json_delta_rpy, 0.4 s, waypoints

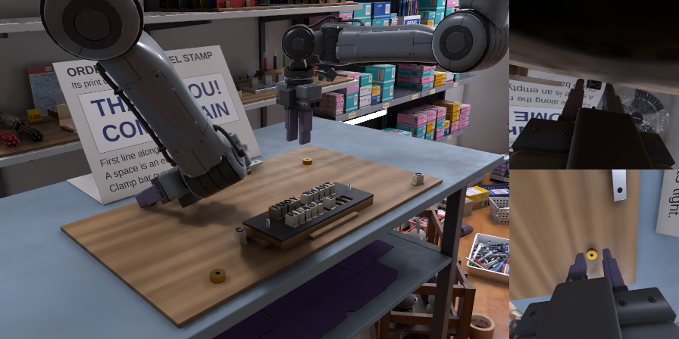R 430 -207 877, 0 0 -100, 100 -3 0, 28. L 491 149 828, 84 20 -50, -23 97 0, 32. Base. Camera -245 574 1177, 68 -65 -34, -70 -72 -3

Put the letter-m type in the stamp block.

{"right": {"position": {"x": 0.1, "y": 0.0, "z": 0.1}}, "left": {"position": {"x": 0.2, "y": 0.0, "z": 0.0}, "rotation": {"roll": 0.0, "pitch": 0.0, "yaw": -0.1}, "grip": 0.00}}
